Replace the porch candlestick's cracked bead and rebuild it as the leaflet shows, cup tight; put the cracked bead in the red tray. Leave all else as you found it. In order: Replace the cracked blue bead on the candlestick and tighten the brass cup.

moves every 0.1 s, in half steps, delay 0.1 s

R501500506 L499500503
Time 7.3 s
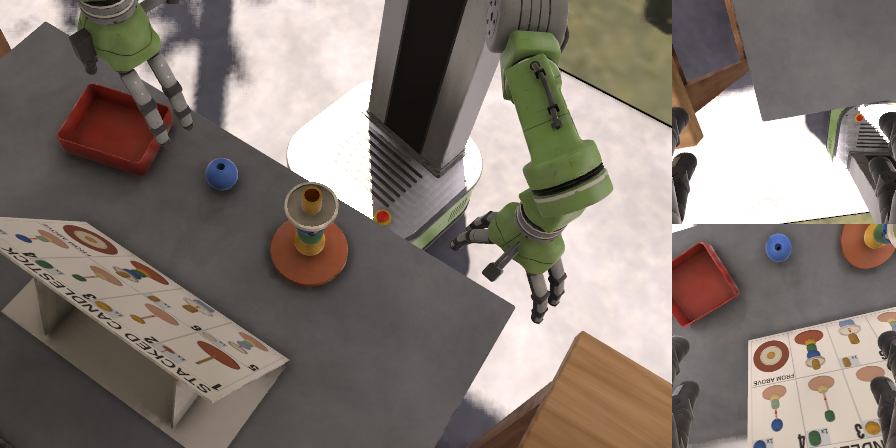C563 R451681387500600500569500428126t518426647i518574647m482574647r482426647e481636457 L575722345500600500431500572126t518574647i518426647m482426647r482574647e579678421

B502501505
B506503519
B511505538
B515508553
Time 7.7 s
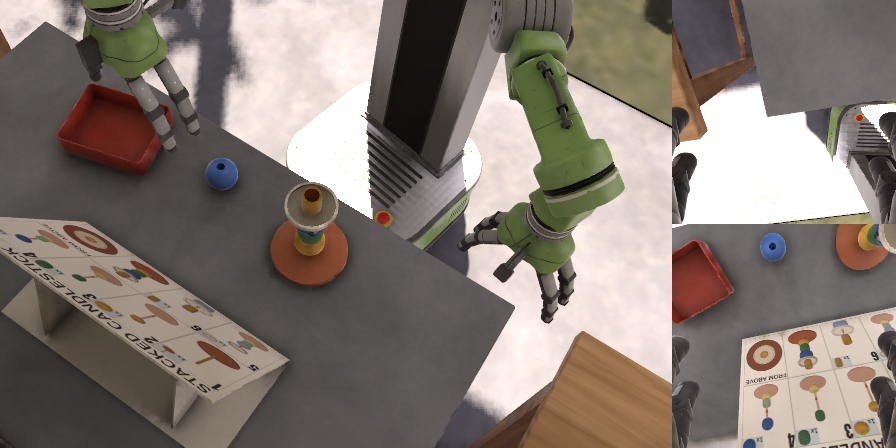C563 R455680382500600500572500430126t518426647i518574647m482574647r482426647e481635454 L580721345500600500428500570126t518574647i518426647m482426647r482574647e581678420

B517509561
L504504498 B518510562
B517509558
B513507546
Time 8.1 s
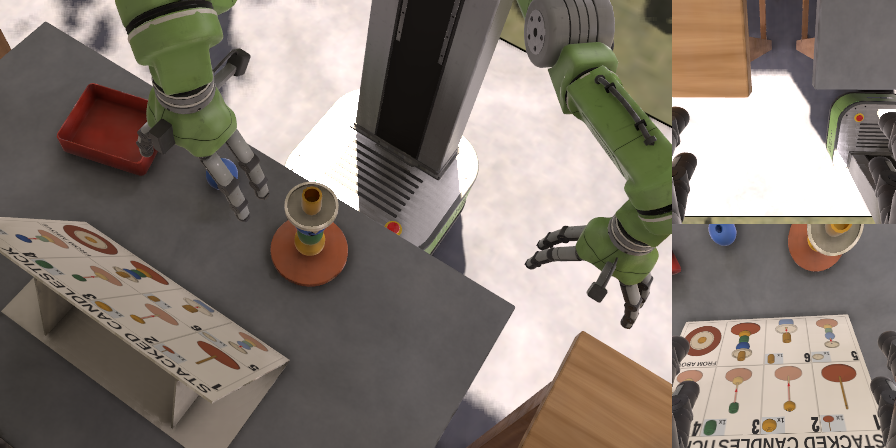C563 R477681357500600501583500444126t518426647i518574647m482574647r482426647e490635434 L607722342500600500417500556126t518574647i518426647m482426647r482574647e593678417

B508504528
hold
hold
hold
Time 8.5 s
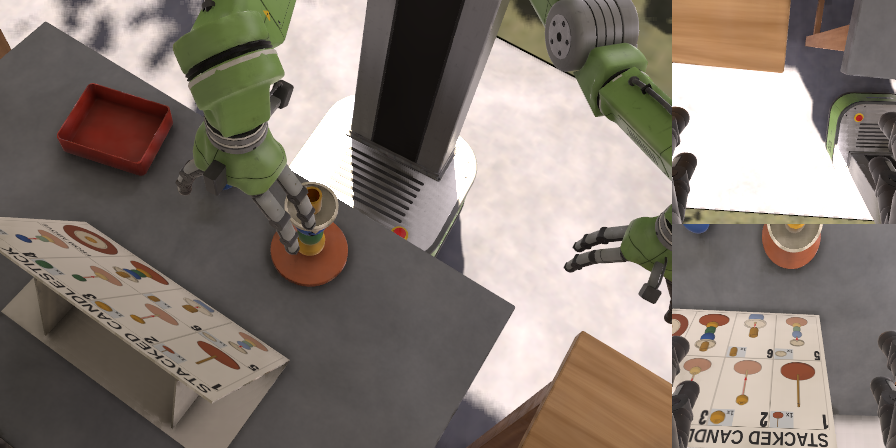C563 R487681348500600500586500450126t518426647i518574647m482574647r482426647e496635424 L617722343500600500414500550126t518574647i518426647m482426647r482574647e600678417

hold
hold
hold
hold
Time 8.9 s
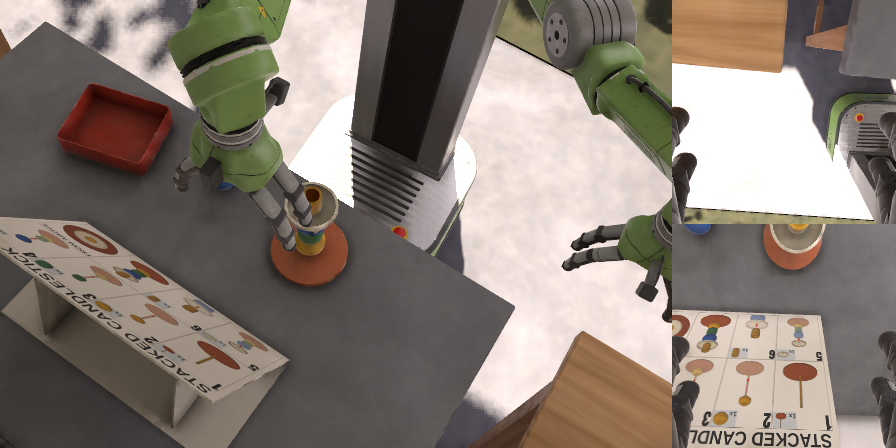C563 R486681349500600500586500450126t518426647i518574647m482574647r482426647e496635424 L617722343500600500414500550126t518574647i518426647m482426647r482574647e600678416

hold
hold
R484516522500494500500t500504500i500496500m500496500r500504500 L474498512500510500500t500495500i500505500m500505500r500495500
R471534537500486500500t500510500i500490500m500490500r500510500 L448496517500522500500t500490500i500510500m500510500r500490500
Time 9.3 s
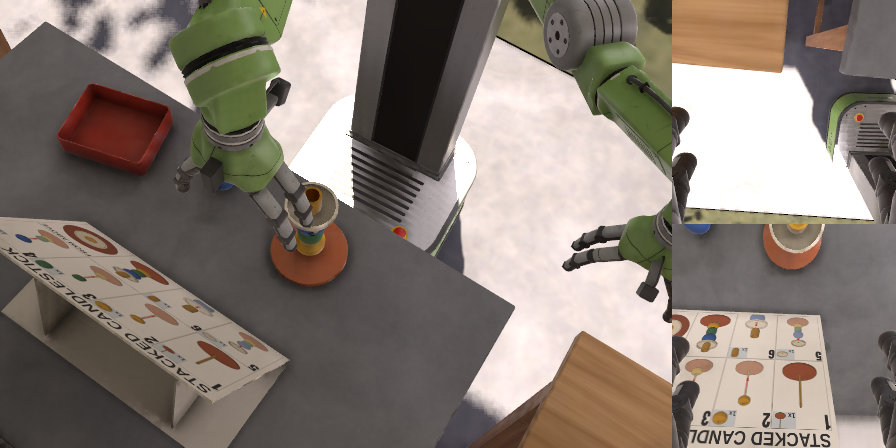C563 R486681349500600500587500450126t518426647i518574647m482574647r482426647e496635424 L616722343500600500414500551126t518574647i518426647m482426647r482574647e600678416

R456554552500480500500t500512500i500488500m500488500r500512500e489526517 L425492522500530500500t500488500i500512500m500512500r500488500e473512518
R443562561500474500500t500510500i500489500m500489500r500511500 L413490526500534500500t500490500i500511500m500511500r500489500
R438570568500472498500t500507500i500489500m500489500r500511500e486528531 L408492529500536500500t500493500i500511500m500511500r500489500e471516518
R437570570500472500500t500505500i500490500m500490500r500510500 L408492529500538500500t500495500i500511500m500511500r500489500e471510516
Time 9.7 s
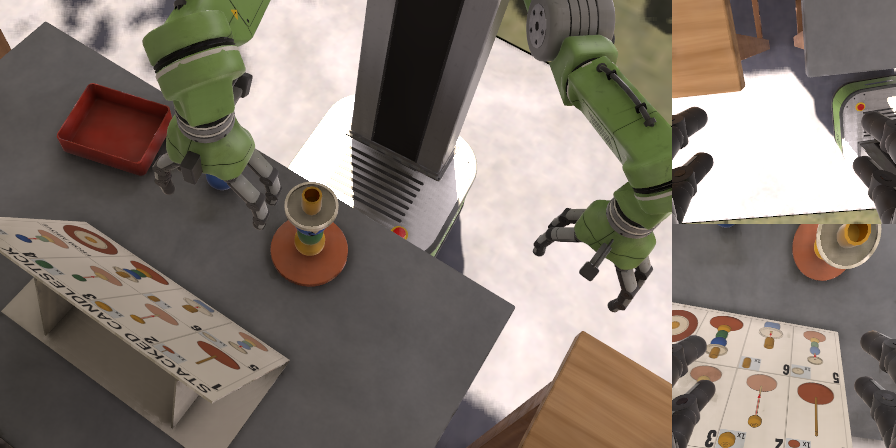C563 R476692359500600500594500465105t518439647i518560647m482560647r482440647e492644432 L600720347501600500428501569105t518560647i518440647m482440647r482560647e595680421

R438570568498472500500t500505500i500496500m500496500r500504500 L410494529500538502500t500495500i500511500m500511500r500489500e472508514
R440574567500472500500t500506500i500496500m500496500r500504500 L410496529502538502500t500494500i500511500m500511500r500489500e474504512
R440568563500470500500t500497500i500497500m500497500r500503500 L409492525502538502500t500493500i500511500m500511500r500489500
R441566561500472500500t500501500i500490500m500490500r500510500 L409492525500538502500t500492500i500511500m500511500r500489500
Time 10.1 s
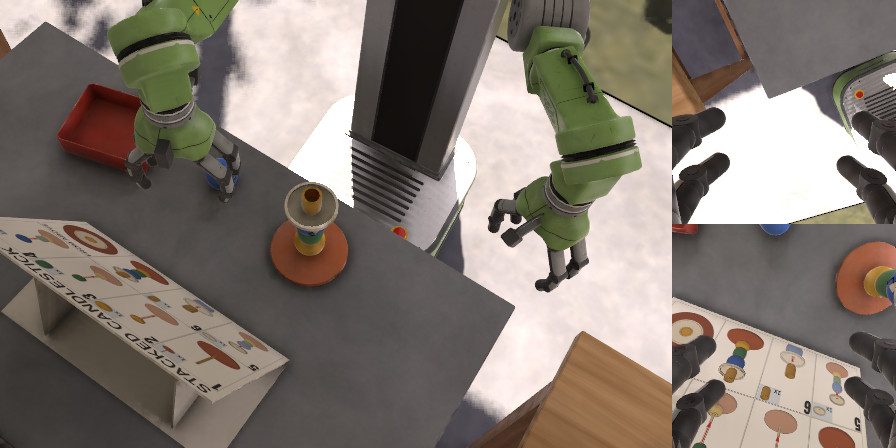C563 R463707373500600499599500485091t518446647i518553647m482553647r482447647e487655445 L581718353501600500450501586085t518554647i518453647m482453647r482547647e589682425

R450556553502478500500t500501500i500499500m500499500r500501500 L408492527500538502500t500491500i500512500m500512500r500488500
R464542542502484500500i500499500m500499500r500501500e485578515 L408492529500538502500t500491500i500512500m500512500r500488500e484490503
R481524524500490502500t500504500i500504500m500504500r500496500e490564502 L410494529500536500500t500491500i500512500m500512500r500488500e471494500
Re496528501 L410494527500536500500t500491500i500512500m500512500r500488500e471492500
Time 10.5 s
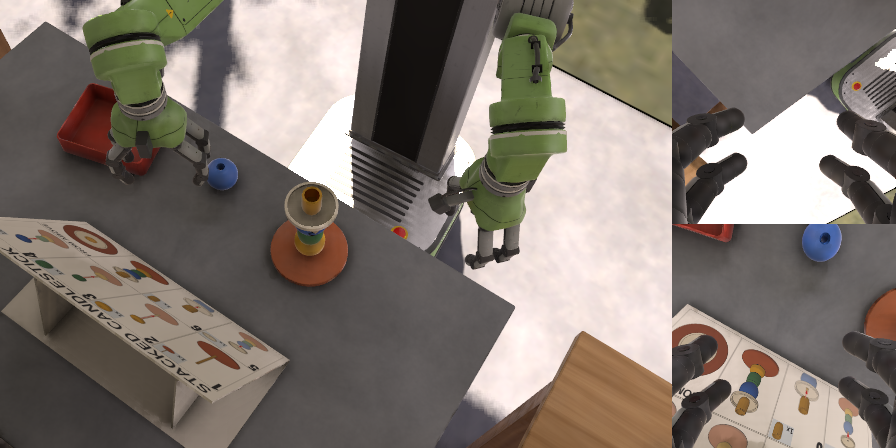C563 R454717383501600500600499500087t518446647i518549647m482549647r482451647e484667453 L562716358500600500475500597061t518543647i518466647m482466647r482534647e583681428

L410492527500538502500t500488500i500506500m500506500r500494500e469490496
L412492526500538502500t500488500i500506500m500506500r500494500e468490494
L411492526500538502500t500488500e465492491
L410492527500538502500t500498499i500507498m500507498r500493498e463490491
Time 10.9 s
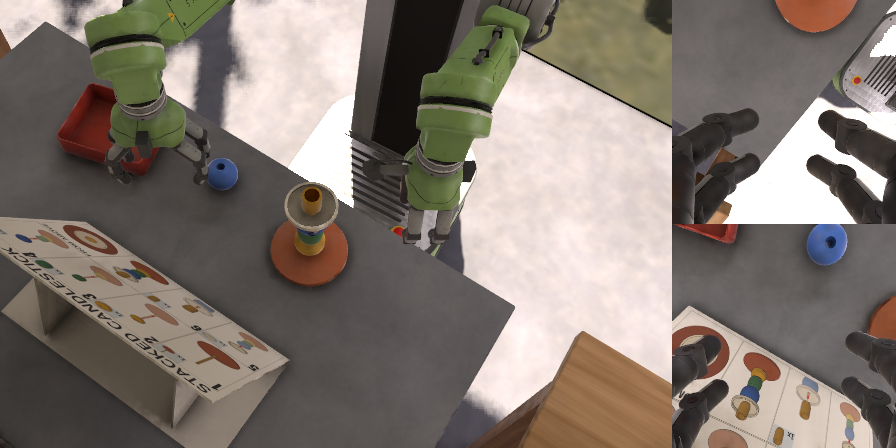C563 R453718383500600500600500501086t518449647i518551647m482551647r482449647e483671453 L542714364501600499503500600038t518529647i518475647m482475647r482525647e577680428

L410492527500538502500t500498500i500501500m500501500r500499500e461488490
L410492529500536502500t500497500e457488488
L410494529500536502500e455488489
L412494526500536502500i500499500m500499500r500501500
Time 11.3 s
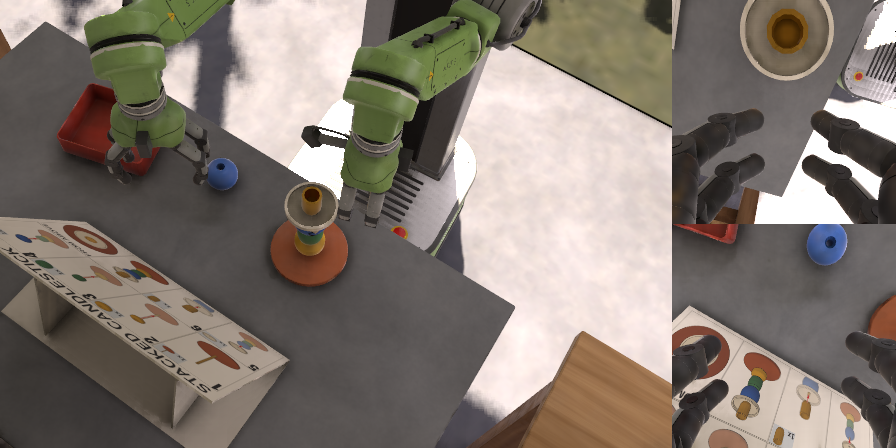C563 R453718383500600500600500501086t518449647i518551647m482551647r482449647e483670453 L523713369500600500530500595031t518525647i518478647m482478647r482522647e569678426

L423492522500532502500
L440494518500534502500e465486491
L468498513500560502500e481488496
L491500506498590502500e493496497
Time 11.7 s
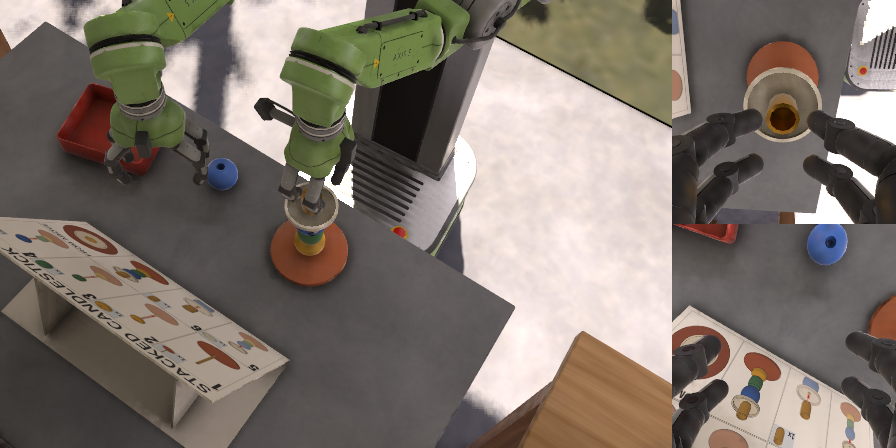C563 R453718383500600500600500501086t518449647i518551647m482551647r482449647e484670453 L508711373500600501555499583030t518523647i518477647m482477647r482523647e560675424

L500502502498606502500e497500496
L502500502500610500500e497498496
L502500502500610500500e497496495
R500502502 L502502502500610500500e499498496
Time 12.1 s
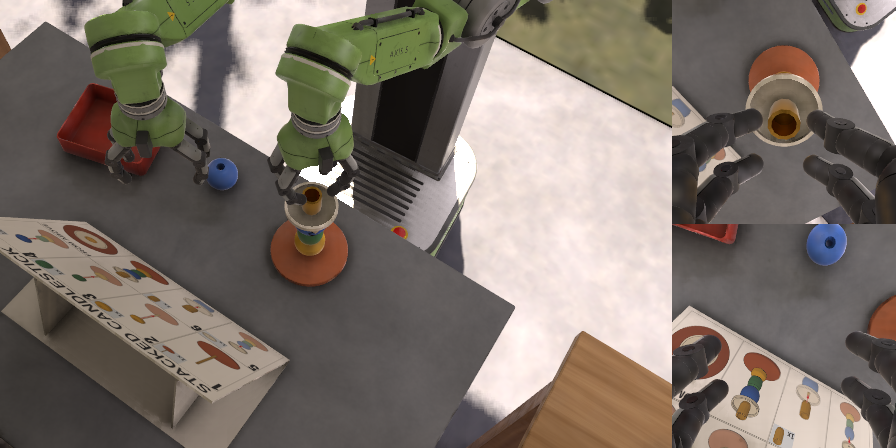C563 R453718383500600500600500501086t518449647i518551647m482551647r482449647e484670453 L507711374500600500598500522030t518523647i518477647m482477647r482523647e559675425

L502502502500610500500e499496496
Re497498496 L502500502500610500500e498492498
L502502502500610500500
L502502502500610500500
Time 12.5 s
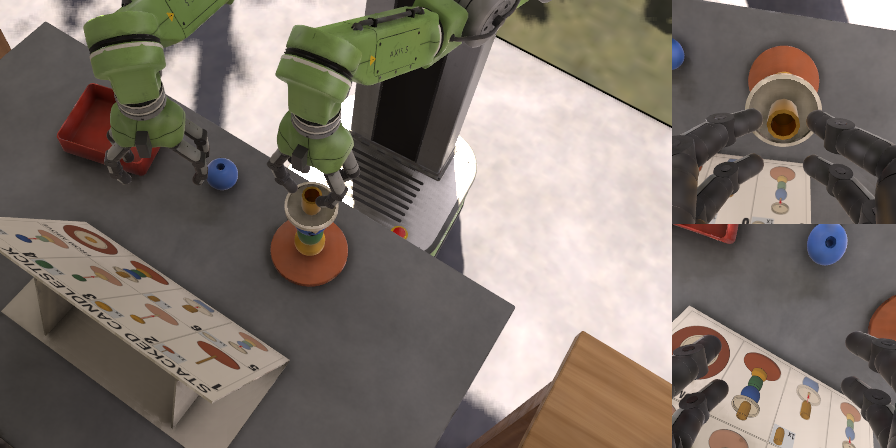C563 R453718383500600500600500501086t518449647i518551647m482551647r482449647e483670453 L507711373500600500583500445030t518523647i518477647m482477647r482523647e560674425

L500502502500610500500
L500500502500610500500
L500500502500610500500
L500500502500608500500
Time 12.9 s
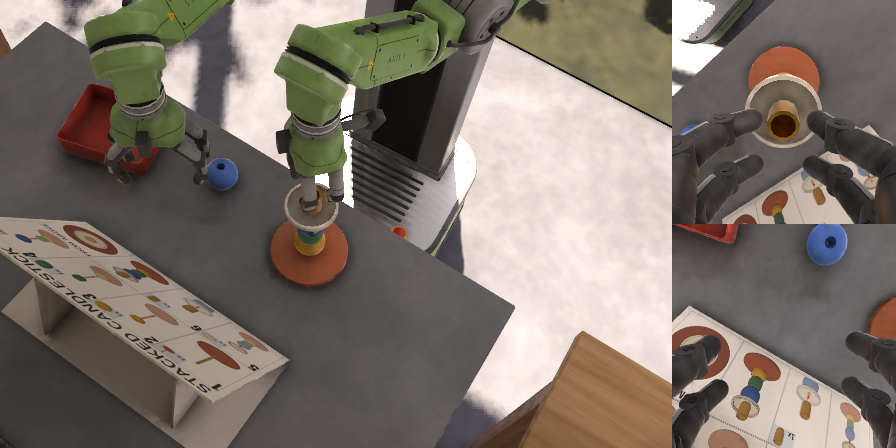C563 R453718383500600500600500501086t518449647i518551647m482551647r482449647e483670453 L507711373500600500518500402030t518523647i518477647m482477647r482523647e559677424

L503502504500610500500
L503502504500610500500
L502500502500610502500
L500500502500610502500
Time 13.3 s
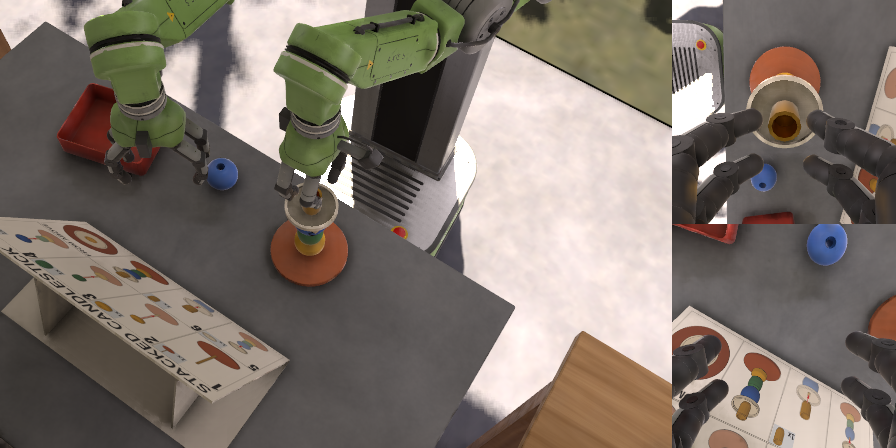C563 R453718383500600500600500501086t518449647i518551647m482551647r482449647e483670453 L507711374501600500441501419030t518523647i518477647m482477647r482523647e559677424

L500502502498608500500
L502502502498610500500
L502500502500610500500
L502500502500602500500
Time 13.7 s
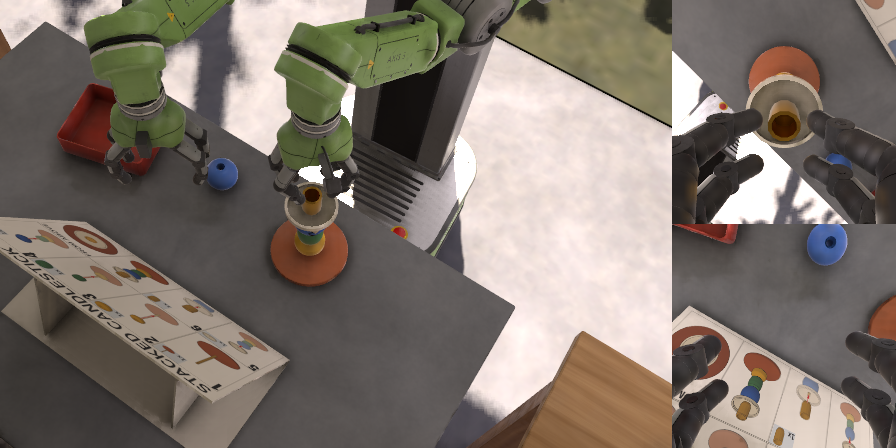C563 R453718383500600500600500501086t518449647i518551647m482551647r482449647e484670453 L507711373500600500401500486030t518523647i518477647m482477647r482523647e559677424

L500502502500566500500
hold
hold
L502500502
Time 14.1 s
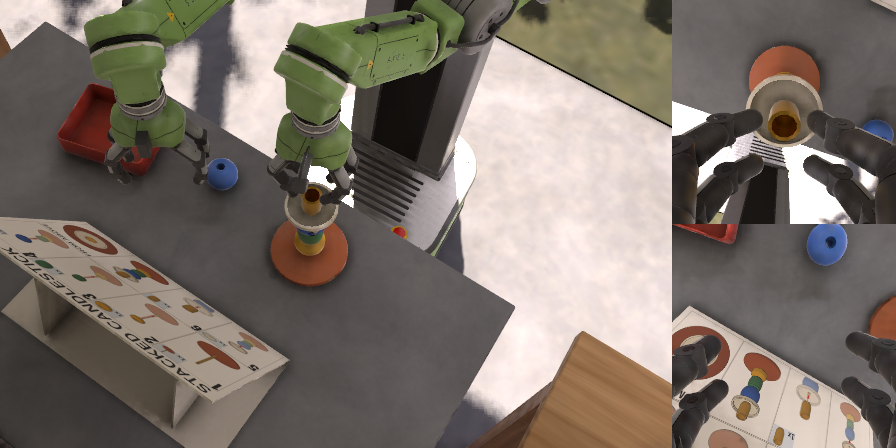C563 R453718383500600500600500501086t518449647i518551647m482551647r482449647e484670453 L507711373500600500403500525030t518523647i518477647m482477647r482523647e559677424

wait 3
L503502504
R503502504
L503502504
hold
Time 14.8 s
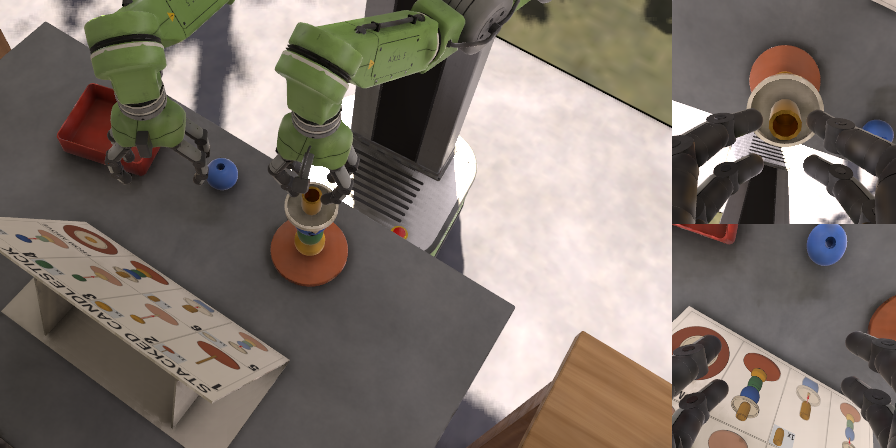C563 R453718383500600500600500501086t518449647i518551647m482551647r482449647e484670453 L507711374500600500403500525030t518523647i518477647m482477647r482523647e559677424

hold
hold
L500514502t500499500i500501500m500501500r500499500
L500528500t500495498i500506498m500506498r500494498
L500538502t500497500i500502500m500502500r500498500
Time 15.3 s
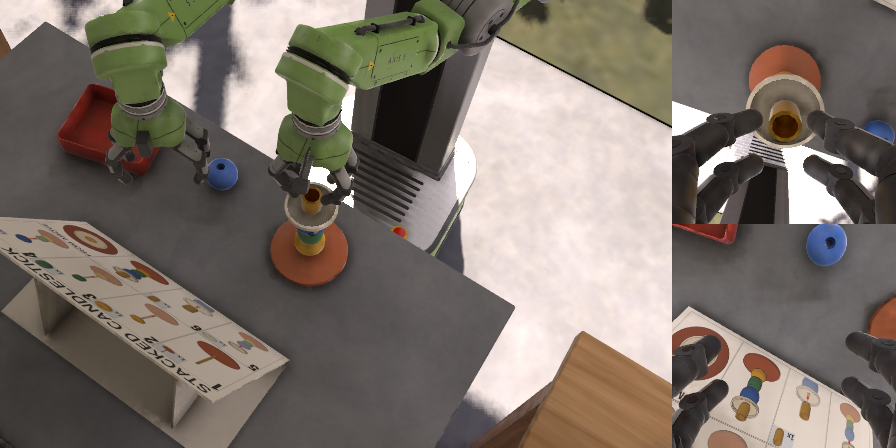C563 R454718383500600500600500501086t518449647i518551647m482551647r482449647e484671453 L507713374500600500403500525029t518522647i518478647m482478647r482522647e559678424

L500540502t500498500i500502500m500502500r500498500
L500538502t500496499i500506499m500506499r500494499
L500532502t500497500i500503500m500503500r500497500
L500518502t500496501i500504501m500504501r500496501
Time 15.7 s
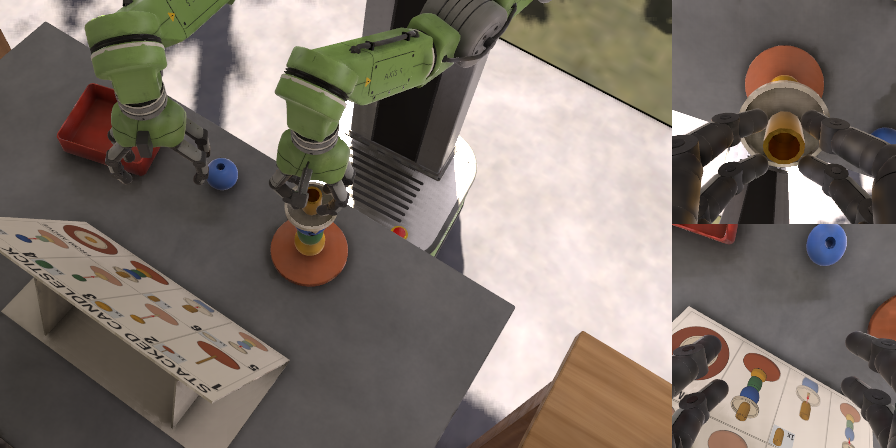C563 R453718383500600500600500501086t518449647i518551647m482551647r482449647e484671453 L507721374500600500403500525019t518518646i518482646m482482646r482517646e559684424

Lt500497501i500502501m500502501r500498501
L502502502t500496501i500504501m500504501r500496501
Lt500494500i500505500m500505500r500495500
Lt500494500i500505500m500505500r500495500
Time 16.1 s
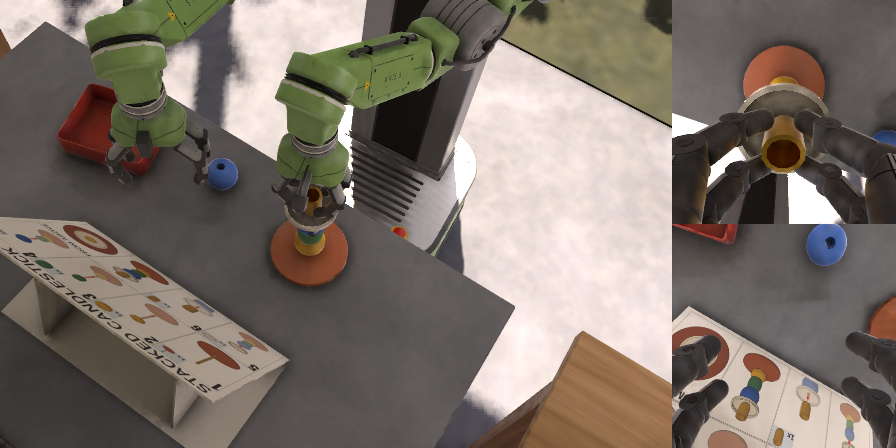C563 R454718383500600500600500501086t518449647i518551647m482551647r482449647e484671454 L507722374500600500403500525012t518513647i518486647m482486647r482514647e559686425

Lt500494500i500506500m500506500r500494500
Lt500500499i500506500m500506500r500494500
Li500506499m500500499r500494499
L502500502500494500500t500496498i500503498m500504498r500496498
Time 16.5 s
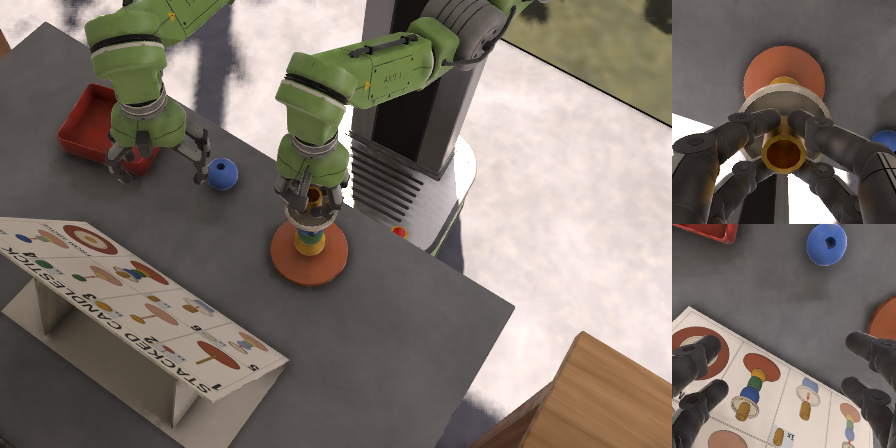C563 R453718383500600500600500501086t518449647i518551647m482551647r482449647e484671453 L507722374500600500403500525004t519510647i518490648m482490648r482510648e559686425

L500500502500454500500t500491497i500507496m500508496r500492496
L500502502500412500500t500488496i500512494m500513495r500488494
L500500502498390500500t500489496i500513494m500515494r500486494
L502500502498386500500i500514494r500487494
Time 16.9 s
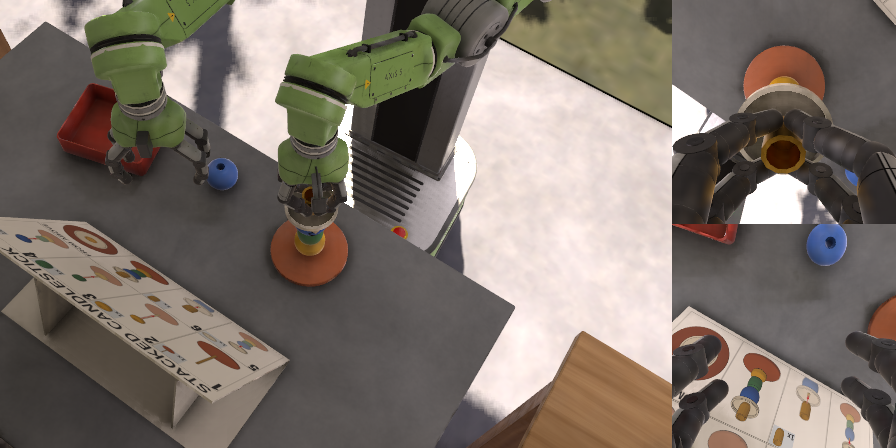C563 R453718383500600500600500501086t518449647i518551647m482551647r482449647e484671453 L507723374500600500402500483000t519507646i518492646m482491646r482508646e560685425

L500500502500388500500
L500500502500388500500
L500500502500386500500
L500500502500386500500
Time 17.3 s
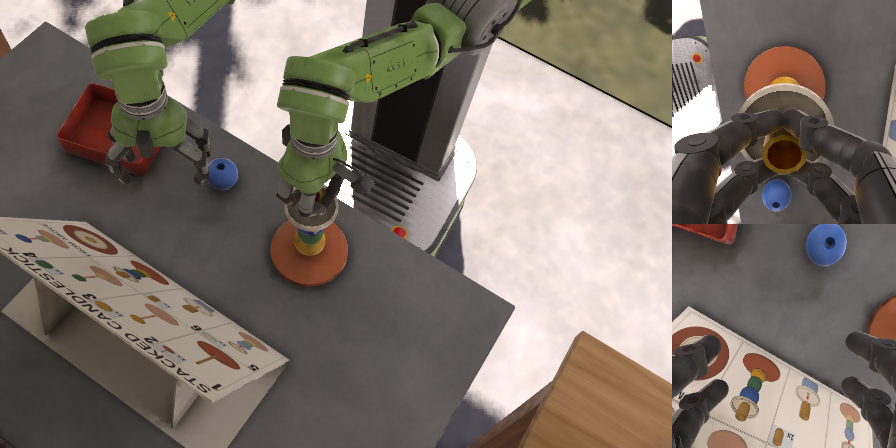C563 R454718383500600500600500501086t518449647i518551647m482551647r482449647e484670453 L507723374501600500446500416000t520505646i518493646m482492646r482508646e561680426

L500498502500386500500
L502498502498386500500e500488498
L502500502498388500500
L502500502500388500500e497494496
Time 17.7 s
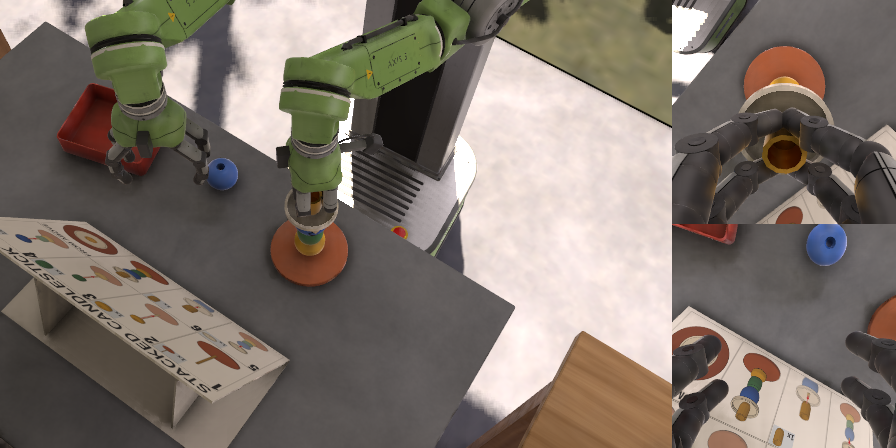C563 R453718383500600500600500501086t518449647i518551647m482551647r482449647e484671453 L507722374500600500526500404000t520505646i518493646m482492646r482508646e562676427

L502500502500386500500e495498495
L502500502500386500500e497502495
L502500502500386500500e497496495
L502500502500386500500e497496495
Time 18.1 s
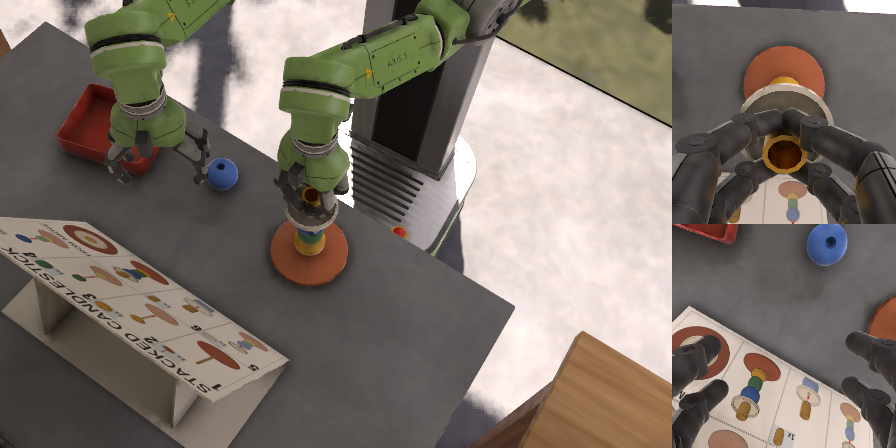C563 R453718383500600500600500501086t518449647i518551647m482551647r482449647e484671453 L507722374500600500589500454000t520505646i518493646m482492646r482508646e562675427

L502500502500386500500e497498495
L502500502500386500500e497500496
L502500502500386500500e497498496
L502500502500386500500e497498496
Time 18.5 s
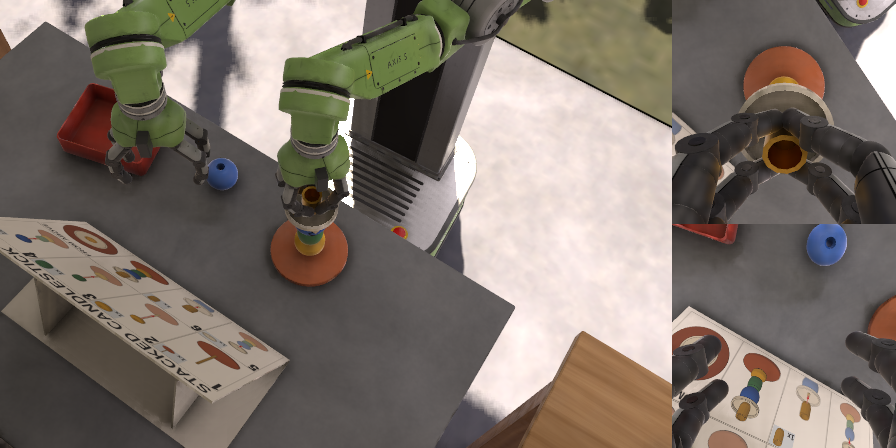C563 R453718383500600500600500501086t518449647i518551647m482551647r482449647e484671453 L507722374500600500594500535000t520505646i518493646m482492646r482508646e561675427

L502500502500386500500e498498498
L503500504500386500500e498498498
L503500504500388500500
L501500504498386500500
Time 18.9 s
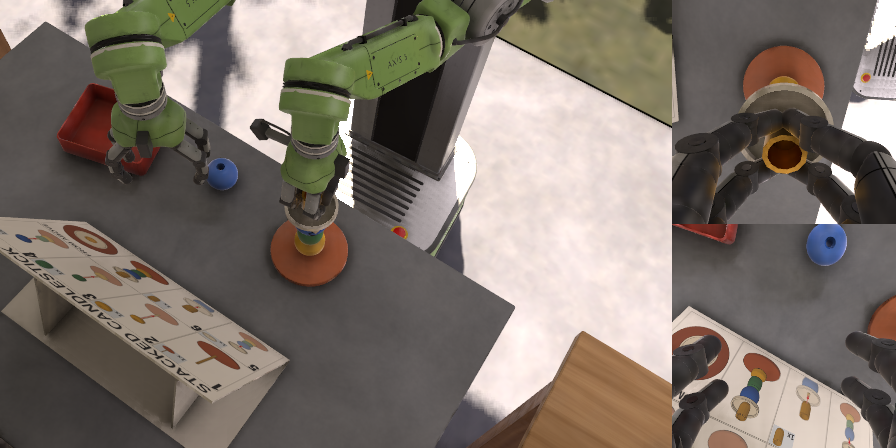C563 R453718383500600500600500501086t518449647i518551647m482551647r482449647e484671453 L507722373500600500537500593000t520505646i518493646m482492646r482508646e561675427

L501498504498386500500
L501498504500386500500
L500500502500388500500
L500500502500394500500i500512494
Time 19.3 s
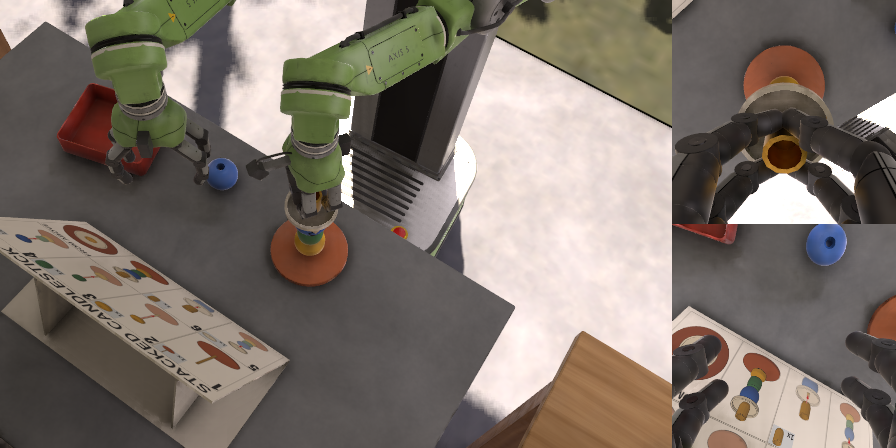C563 R454718383500600500600500501086t518449647i518551647m482551647r482449647e484671453 L507722373500600500456500590000t520505646i518493646m482492646r482508646e562670427

L501498504498432500500t499498498i500507496m500508496r500493496
L500500502498472500500t499506500i500498499m500498499r500502499
L500500502t499511501i500491500m500492500r500508500
Lt499512501i500490501m500491500r500509500
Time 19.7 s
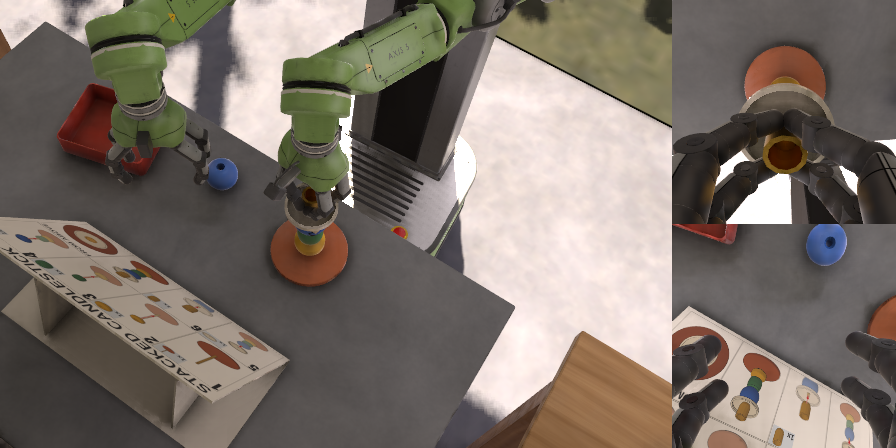C563 R454718383500600500600500501086t518449647i518551647m482551647r482449647e484671453 L507722373500600500424501565000t520507645i518492645m482491646r482509646e562669428

Lt499510502i500490502m500491501r500509501
Lt499504501i500494501m500496501
Re497496496 L502502502500508500500t499500500i500499500r500501500e497510495
L502502502500544500500t500499500m500501500r500499500
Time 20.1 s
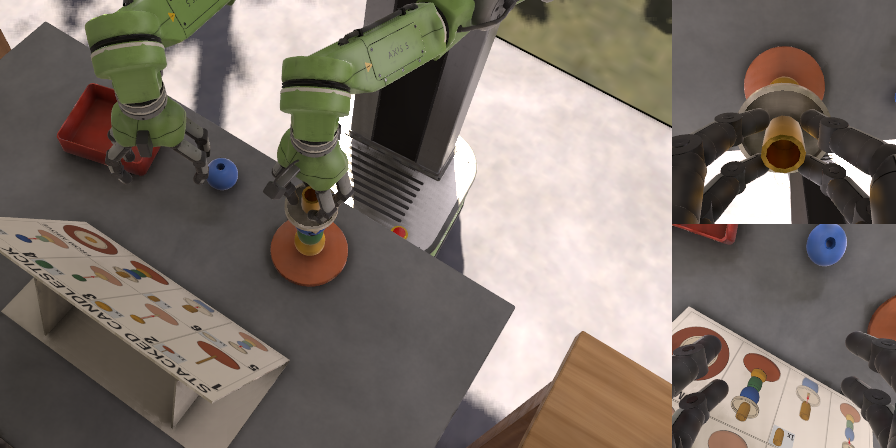C563 R453718383500600500600500501086t518449647i518551647m482551647r482449647e484671453 L507722374500600499424501565021t518519647i518482647m482482647r482518647e562669428

L502502502500584500500
L502500502500604500500
L503502504502608500500
L500502502502608500500
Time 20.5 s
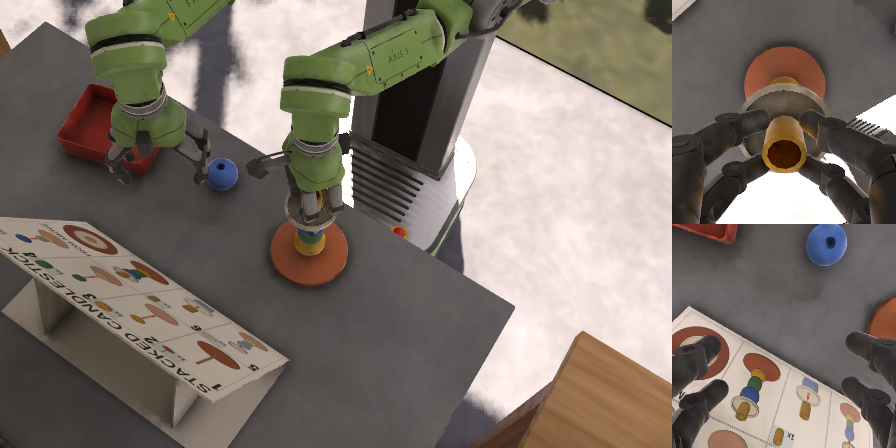C563 R454718383500600500600500501086t518449647i518551647m482551647r482449647e484671453 L507722374500600499475501597019t518517647i518483647m482483647r482517647e562673427

L500500502500610500500
L502502502500610500500
L502502502500608500500
L500500502500608500500
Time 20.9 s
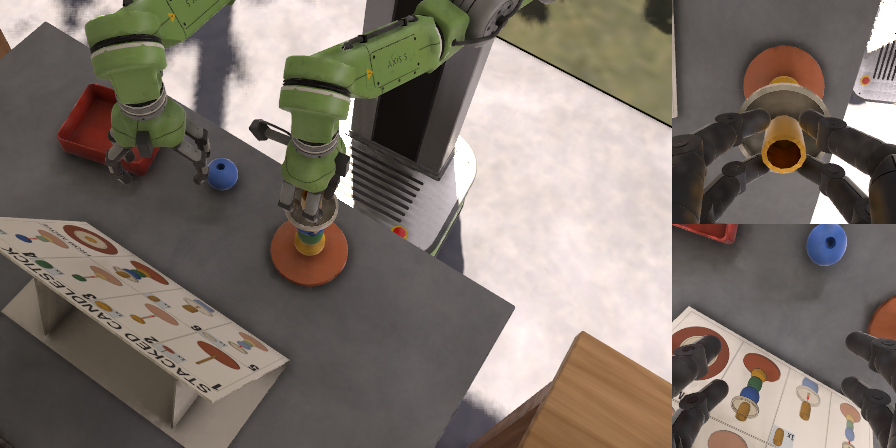C563 R453718383500600500600500501086t518449647i518551647m482551647r482449647e484671453 L507722374500600500552500586019t518517647i518483647m482483647r482517647e561676427

L500500502500608500500
L500502502500608500500
L502502502500608500500
L502500502500610500500e497502496
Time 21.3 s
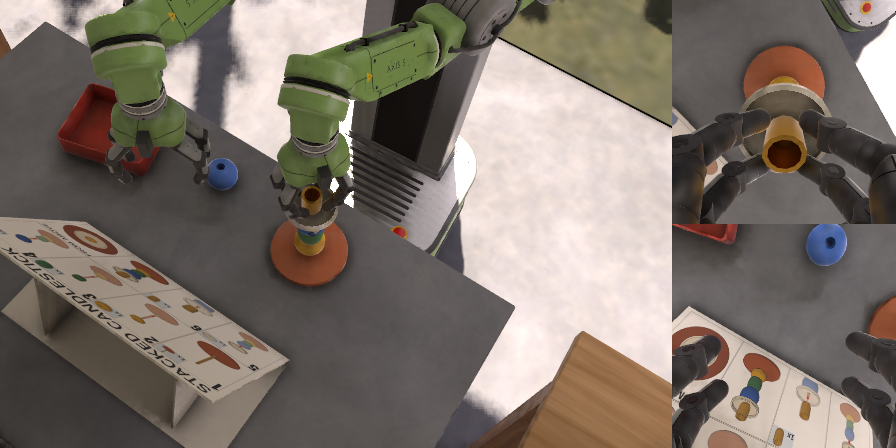C563 R454718383500600500600500501086t518449647i518551647m482551647r482449647e484671453 L507722374500600500597500523019t518517647i518483647m482483647r482517647e561680426

L502500502500608500500
L500502502500608500500e497496495
L500502502500608500500
L500500502500608500500
